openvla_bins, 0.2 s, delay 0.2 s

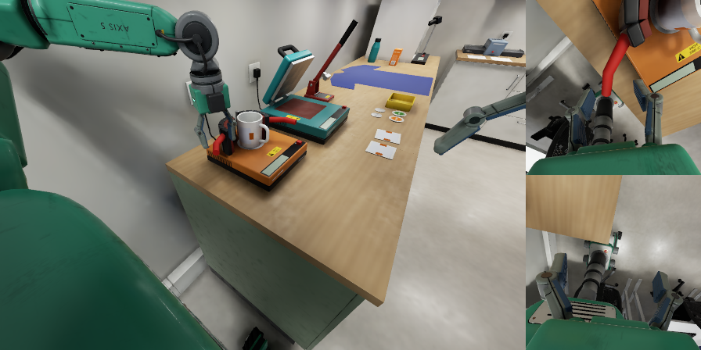R 272 -3 207, 0 76 66, 80 39 -45, 116. L -114 -92 496, 2 75 66, 87 -34 36, 61. Camera 419, 0 -75 -66

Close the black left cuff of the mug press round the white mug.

128 128 128 128 128 128 255 152 127 135 128 115 118 134
